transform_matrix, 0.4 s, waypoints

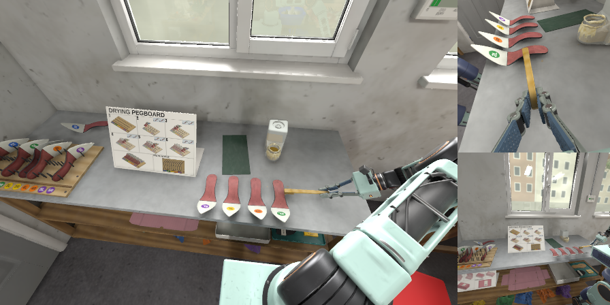R 437 -228 44, 3 78 -62, 100 2 8, 13. Base. Head 6 49. Camera -2 142 763, 66 7 -75, 10 -99 0
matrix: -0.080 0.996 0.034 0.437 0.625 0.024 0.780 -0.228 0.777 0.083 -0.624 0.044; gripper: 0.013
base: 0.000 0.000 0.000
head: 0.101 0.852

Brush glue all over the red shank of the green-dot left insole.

matrix: -0.082 0.996 0.033 0.436 0.628 0.026 0.777 -0.181 0.774 0.085 -0.628 0.044; gripper: 0.009
head: 0.098 0.850
